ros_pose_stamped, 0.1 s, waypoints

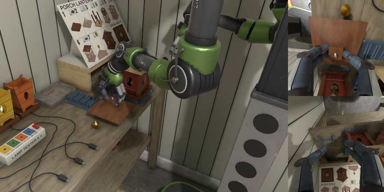R 357 -273 216, 34 5 -94, -15 99 0, 46, tips 0 -32 146, 12 31 146, -12 31 147. L 443 96 87, -1 0 -100, 99 15 -1, 28, tips 0 22 144, 12 -23 146, -12 -23 146. Base. Camera -115 742 668, 44 -71 -55, -83 -56 6
right_pose: {position: {x: 0.3572, y: -0.2725, z: 0.2162}, orientation: {x: -0.072, y: 0.982, z: 0.014, w: 0.173}}
right_gripper: {position: 0.0456}
right_thumb: {thumb_x: 0.0000, thumb_y: -0.0319, thumb_z: 0.1457}
right_index: {index_x: 0.0115, index_y: 0.0308, index_z: 0.1465}
right_middle: {middle_x: -0.0115, middle_y: 0.0308, middle_z: 0.1466}
left_pose: {position: {x: 0.4432, y: 0.0957, z: 0.0867}, orientation: {x: -0.652, y: -0.758, z: 0.001, w: 0.003}}
left_gripper: {position: 0.0281}
left_thumb: {thumb_x: 0.0000, thumb_y: 0.0221, thumb_z: 0.1443}
left_index: {index_x: 0.0115, index_y: -0.0232, index_z: 0.1461}
left_middle: {middle_x: -0.0115, middle_y: -0.0231, middle_z: 0.1461}
base: {forward: 0.0000, left: 0.0000, turn_left: 0.000}

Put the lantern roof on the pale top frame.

right_pose: {position: {x: 0.3570, y: -0.2726, z: 0.2164}, orientation: {x: -0.072, y: 0.982, z: 0.015, w: 0.173}}
right_gripper: {position: 0.0455}
right_thumb: {thumb_x: 0.0000, thumb_y: -0.0318, thumb_z: 0.1457}
right_index: {index_x: 0.0115, index_y: 0.0303, index_z: 0.1464}
right_middle: {middle_x: -0.0115, middle_y: 0.0304, middle_z: 0.1465}
left_pose: {position: {x: 0.4452, y: 0.0889, z: 0.1417}, orientation: {x: -0.650, y: -0.760, z: 0.004, w: -0.003}}
left_gripper: {position: 0.0145}
left_thumb: {thumb_x: 0.0000, thumb_y: 0.0014, thumb_z: 0.1360}
left_index: {index_x: 0.0115, index_y: -0.0059, index_z: 0.1403}
left_middle: {middle_x: -0.0115, middle_y: -0.0058, middle_z: 0.1404}
base: {forward: 0.0002, left: 0.0000, turn_left: 0.000}
